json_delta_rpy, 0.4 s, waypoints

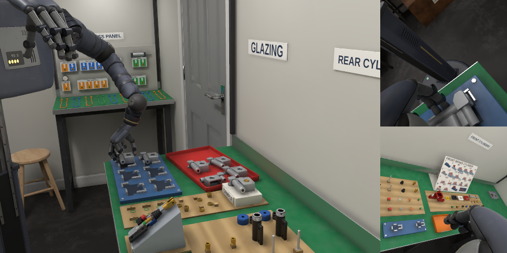R 460 -217 511, 0 0 -100, 100 0 0, 96, tips 15 -12 123, 21 106 124, 4 106 125, -13 107 122, -28 104 102. L 165 390 47, 15 13 -98, 73 65 20, 50, tips 15 -12 124, 24 -78 125, 6 -78 125, -10 -42 56, -22 -41 51. Base. Camera 1046 -774 566, -43 86 -27, 90 44 -3

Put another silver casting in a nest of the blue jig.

{"right": {"position": {"x": 0.2, "y": -0.2, "z": -0.1}}, "left": {"position": {"x": -1.8, "y": -1.6, "z": -6.4}, "rotation": {"roll": -0.1, "pitch": 1.0, "yaw": -0.5}, "grip": 0.37, "thumb": {"thumb_x": 2.1, "thumb_y": -30.1, "thumb_z": -6.4}, "index": {"index_x": -1.1, "index_y": 15.1, "index_z": -2.6}, "middle": {"middle_x": -0.5, "middle_y": 15.1, "middle_z": -3.9}, "ring": {"ring_x": -0.1, "ring_y": -0.2, "ring_z": -0.3}, "little": {"little_x": 0.5, "little_y": 0.4, "little_z": 0.4}}}
